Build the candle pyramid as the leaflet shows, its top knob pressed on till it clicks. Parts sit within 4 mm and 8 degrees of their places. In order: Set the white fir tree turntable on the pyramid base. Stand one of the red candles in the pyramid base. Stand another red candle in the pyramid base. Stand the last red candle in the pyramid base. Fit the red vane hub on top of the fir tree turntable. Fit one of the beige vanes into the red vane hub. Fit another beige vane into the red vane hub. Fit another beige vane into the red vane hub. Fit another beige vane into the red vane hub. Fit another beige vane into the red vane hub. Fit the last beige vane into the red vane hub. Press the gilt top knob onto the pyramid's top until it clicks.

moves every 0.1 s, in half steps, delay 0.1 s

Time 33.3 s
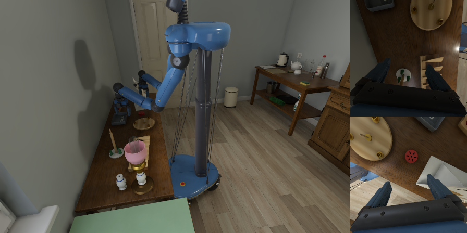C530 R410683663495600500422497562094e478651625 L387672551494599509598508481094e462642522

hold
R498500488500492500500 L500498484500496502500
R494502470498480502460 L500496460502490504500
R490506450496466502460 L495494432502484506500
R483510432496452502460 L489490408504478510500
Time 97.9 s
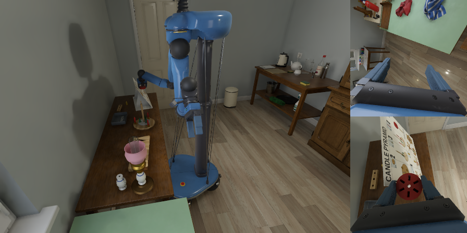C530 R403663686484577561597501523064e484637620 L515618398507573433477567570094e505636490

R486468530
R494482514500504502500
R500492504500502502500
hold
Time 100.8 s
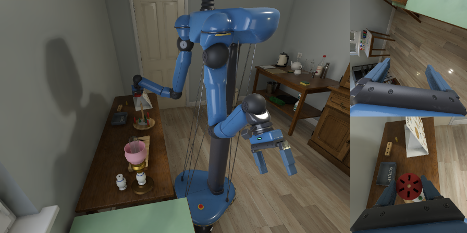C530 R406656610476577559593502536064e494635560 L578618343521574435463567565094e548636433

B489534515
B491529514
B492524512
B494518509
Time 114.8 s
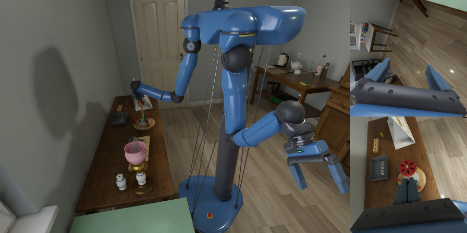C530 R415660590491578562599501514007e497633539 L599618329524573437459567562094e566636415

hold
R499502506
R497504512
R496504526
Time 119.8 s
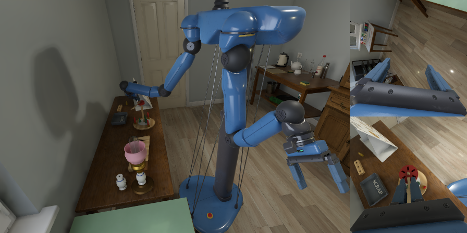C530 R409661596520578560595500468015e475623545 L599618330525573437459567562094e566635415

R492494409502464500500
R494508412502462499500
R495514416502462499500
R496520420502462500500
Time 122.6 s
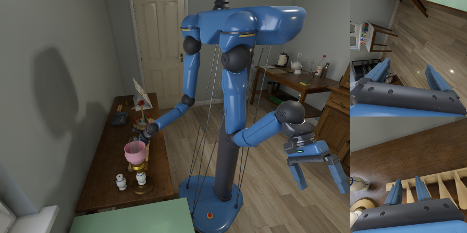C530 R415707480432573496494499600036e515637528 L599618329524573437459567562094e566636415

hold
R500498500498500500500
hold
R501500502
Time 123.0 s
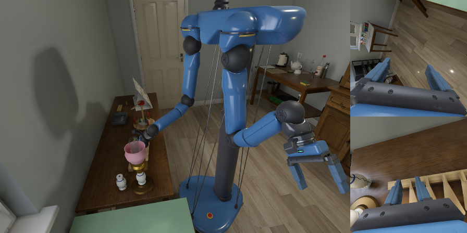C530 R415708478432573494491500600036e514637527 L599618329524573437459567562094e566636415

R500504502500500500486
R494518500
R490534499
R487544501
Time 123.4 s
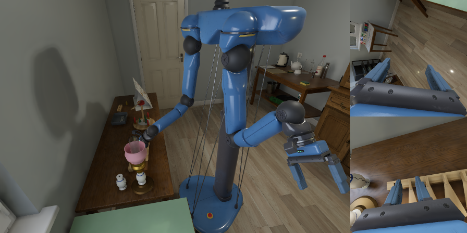C530 R414711478432573494491500600032e514637527 L599618329524573437459567562094e566636415

R485548500
R488540499
R492526500
R496512499
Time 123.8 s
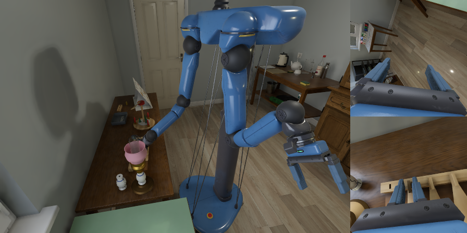C530 R412721478432573494491500600022e507635522 L599618329524573437459567562094e566636415

R500504500
hold
hold
hold
hold
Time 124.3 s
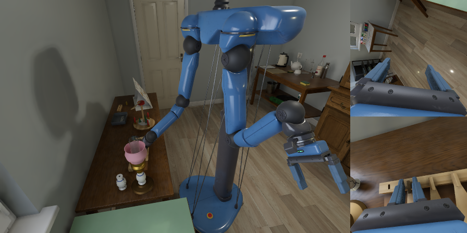C530 R411722478432573494491500600022e506635521 L599618329524573437459567562094e566636415

R500500500500500500478
hold
R500498500
hold
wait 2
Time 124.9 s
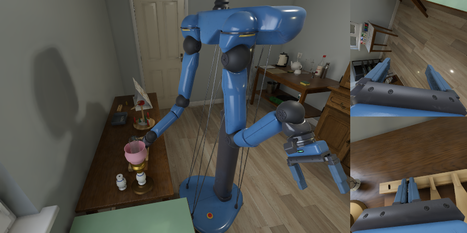C530 R411721478432573494491500600007e506635521 L599618329524573437459567562094e566636415

R502492500
R502476500
R504458509500502500500
R504442524500504500500
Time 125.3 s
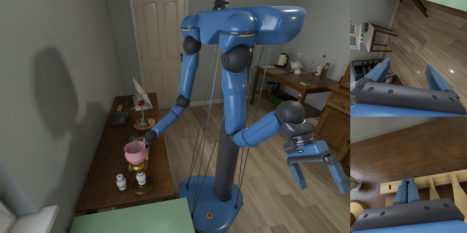C530 R412719478432573494491500600007e507635522 L599618329524573437459567562094e566636415

R505434547500508500500
R503434569500514500500
R503436583500518500500
R502438587500520500500
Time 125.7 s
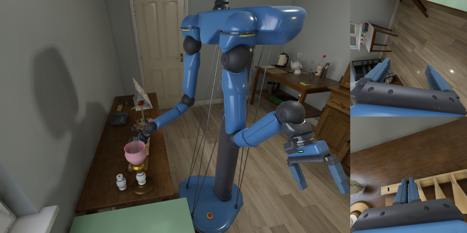C530 R413706488432573498498500600007e516637530 L599618329524573437459567562094e566636415

R502442589500522498500
R503444592502522499500
R505446594502522499500
R505448594500524498500
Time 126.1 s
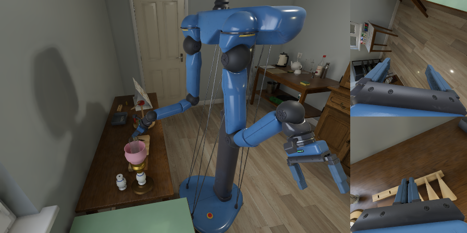C530 R413692507433574508513500599007e525637535 L599618329524573437459567562094e566636415

R504448596500524500500
R506450597500524498500
R506452598500526498500
R504456598500528498500
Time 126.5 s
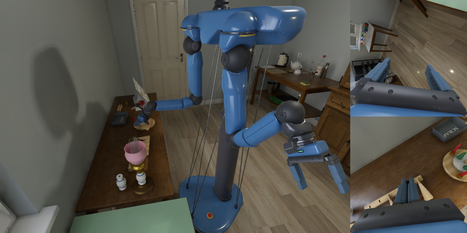C530 R415681528437575519530501596007e530637535 L599618329524573437459567562094e566636415

R501458599500528498500
R501460601500528498500
R499462603500528498500
R499464603500528498500
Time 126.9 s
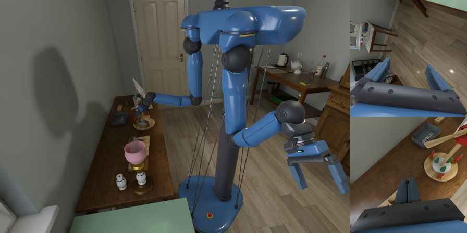C530 R416672550443576531548500588007e529637534 L599618329524573437459567562094e566636415

R499466603500528498500
R497468602499526498500
R495470602499524498500
R496474596500522498500
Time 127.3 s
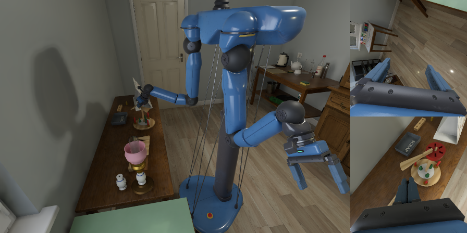C530 R416664572451577541565501576007e521637534 L599618329524573437459567562094e566636415

R496482580500518500500
R497492559500514500500
R499500535
R499500512502504500500
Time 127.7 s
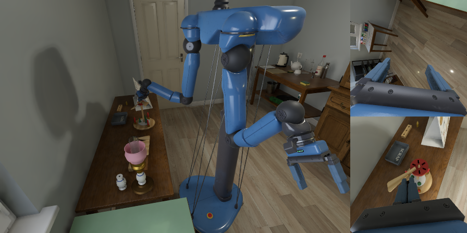C530 R415660590458578546574501567007e512637537 L599618330524573437459567562094e566636415

hold
hold
hold
R500500506
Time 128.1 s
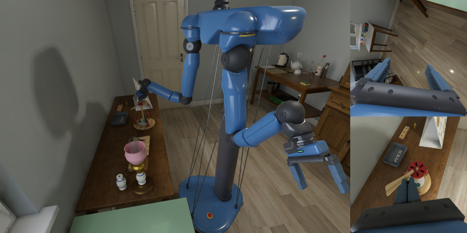C530 R415660591459578548576500565007e512637538 L599618329524573437459567562094e566636415

R501502513500502500500
R502504525500504500500
R501506535500506500500
R502506540500508500500
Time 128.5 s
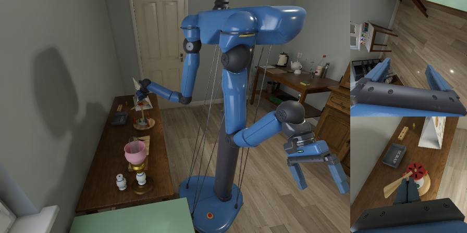C530 R415661594459578548577500564007e511636538 L599618329524573437459567562094e566636415

R501506537500506498500
R502506525500504498500
R501506513
R500506506
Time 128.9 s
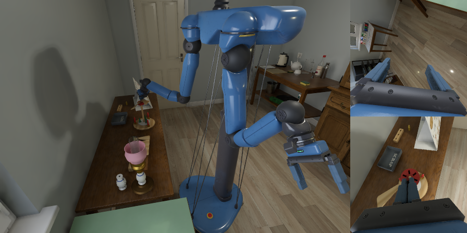C530 R415663602462578550579499561007e508636540 L599618330524573437459567562094e566636415

R500506502
R500506498
R500508498
R500510500
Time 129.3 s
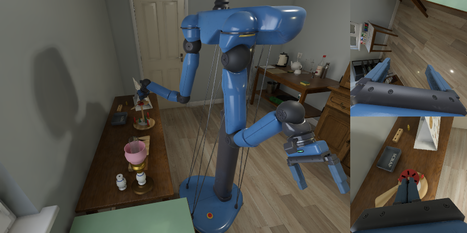C530 R415664602462578550579499561007e508636540 L599618329524573437459567562094e566636415

R500508500
R502508500
R502510500
R500514500
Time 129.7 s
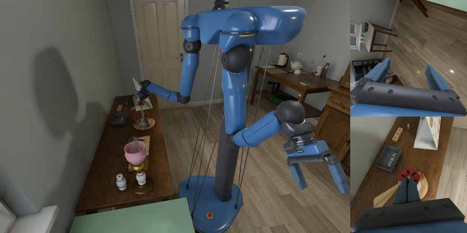C530 R415666602462578550579499561007e509636540 L599618329524573437459567562094e566636415

R500514500
R500512500
R500510500
hold
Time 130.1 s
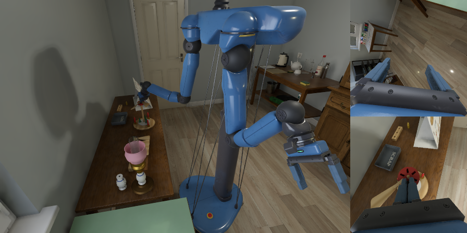C530 R415669602462578550579499561007e509636540 L599618329524573437459567562094e566636415

hold
hold
R500500500498508500500
R498500500500518500500
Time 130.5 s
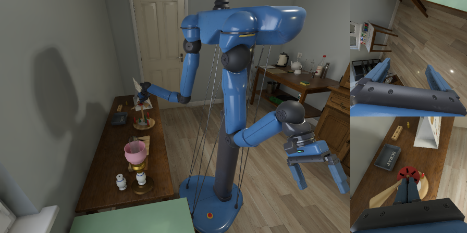C530 R415670602462578550579499561007e509636540 L599618329524573437459567562094e566636415

R497500497500526500500
R495500497500530500500
R494500499500534500500
R492500498500534500500
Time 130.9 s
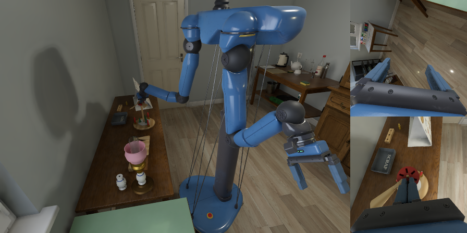C530 R415670602472578556589500545007e505635541 L599618329524573437459567562094e566636415

R494500499500534500500
R494500499500534500500
R494500499500534500500
R494500500500534500500
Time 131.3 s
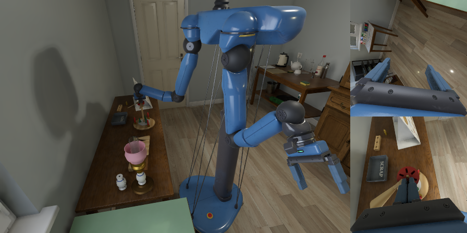C530 R413670602487578562598500521007e497633542 L599618329524573437459567562094e566636415

R494500500498534500500
R494500500498534500500
R494500500500534500500
R494500500500534500500
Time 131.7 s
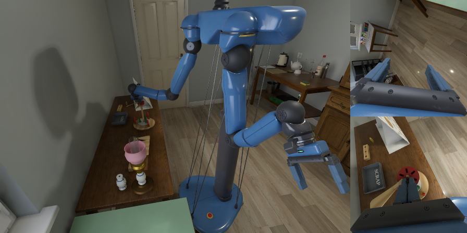C530 R412670602504578562600500494007e487629544 L599618329524573437459567562094e566636415

R496500501500532500500
R496500501500530500500
R496500501500524500500
R498500501500516500500
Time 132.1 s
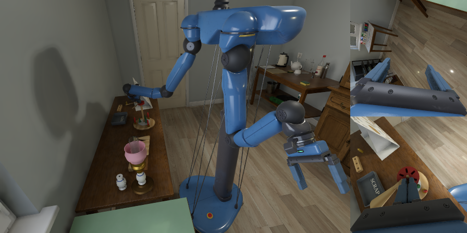C530 R411670602519578560595500470007e477624546 L599618329524573437459567562094e566636415

R500500502500508500500
hold
hold
R500500500500500500510
